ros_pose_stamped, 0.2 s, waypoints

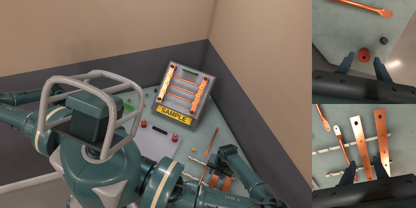R 337 -352 65, 1 1 -100, -1 -100 -1, 43. L 274 471 44, 0 1 -100, -99 -10 -1, 52. Base. Camera -228 -315 1178, 56 28 -78, 47 -88 2
right_pose: {position: {x: 0.3367, y: -0.3523, z: 0.0646}, orientation: {x: -1.000, y: 0.003, z: -0.005, w: 0.005}}
right_gripper: {position: 0.0430}
left_pose: {position: {x: 0.2741, y: 0.4713, z: 0.0440}, orientation: {x: -0.742, y: 0.671, z: 0.000, w: 0.004}}
left_gripper: {position: 0.0520}
base: {forward: 0.0000, left: 0.0000, turn_left: 0.000}

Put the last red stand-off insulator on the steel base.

right_pose: {position: {x: 0.3368, y: -0.3523, z: 0.0647}, orientation: {x: -1.000, y: 0.003, z: -0.005, w: 0.005}}
left_pose: {position: {x: 0.2745, y: 0.4703, z: 0.0287}, orientation: {x: -0.742, y: 0.671, z: -0.001, w: 0.004}}
base: {forward: -0.0001, left: 0.0000, turn_left: 0.000}
